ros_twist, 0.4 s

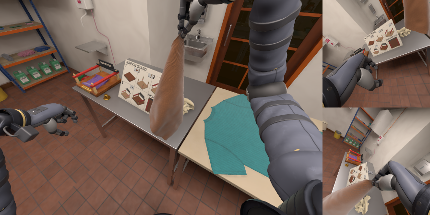R 514 -188 587, 36 12 -93, 88 29 38, 0, tips 14 41 125, 17 52 126, 6 45 62, -10 43 56, -22 42 51. L 484 222 319, 15 -9 -98, -85 49 -18, 20, tips 15 -22 124, 15 -72 126, 6 -43 74, -10 -40 66, -21 -39 59. Base. Head -15 45. Camera 123 -20 696, 69 -18 -70, -26 -97 0

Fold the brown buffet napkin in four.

right_twist: {linear: {x: -0.002, y: -0.002, z: -0.001}, angular: {x: 0.00, y: 0.00, z: 0.00}}
right_gripper: {position: 0.000}
right_thumb: {thumb_x: 0.000, thumb_y: 0.000, thumb_z: 0.000}
right_index: {index_x: 0.000, index_y: 0.000, index_z: 0.000}
right_middle: {middle_x: 0.000, middle_y: 0.000, middle_z: 0.000}
right_ring: {ring_x: 0.000, ring_y: 0.000, ring_z: 0.000}
right_little: {little_x: 0.000, little_y: 0.000, little_z: 0.000}
left_twist: {linear: {x: 0.000, y: -0.003, z: 0.001}, angular: {x: 0.00, y: 0.00, z: 0.00}}
left_gripper: {position: 0.020}
left_thumb: {thumb_x: 0.000, thumb_y: 0.000, thumb_z: 0.000}
left_index: {index_x: 0.000, index_y: 0.000, index_z: 0.000}
left_middle: {middle_x: 0.000, middle_y: 0.000, middle_z: 0.000}
left_ring: {ring_x: 0.000, ring_y: 0.000, ring_z: 0.000}
left_little: {little_x: 0.000, little_y: 0.000, little_z: 0.000}
cmd_vel: {linear: {x: -0.030, y: 0.000}, angular: {z: 0.055}}
head: {pan: 0.00, tilt: 0.00}
